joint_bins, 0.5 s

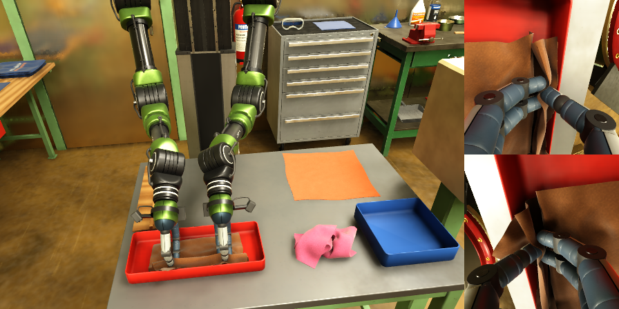R joints -18 34 56 -25 -32 -150, 788 -29 893, 37 3 -93, -93 -4 -37, 0, tips 0 -7 144, 12 4 147, -12 5 147. L joints -14 29 66 -31 -37 -146, 776 103 898, 39 5 -92, 92 9 39, 0, tips 0 7 145, 12 -4 146, -12 -4 146. Torso joints 658. Base. Camera 1353 162 1560, -84 -4 -54, -3 100 -4

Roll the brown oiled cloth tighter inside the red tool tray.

128 124 134 123 133 133 0 128 128 128 128 128 128 128 128 128 128 126 132 123 131 131 0 128 128 128 128 128 128 128 128 128 128 128 128 128
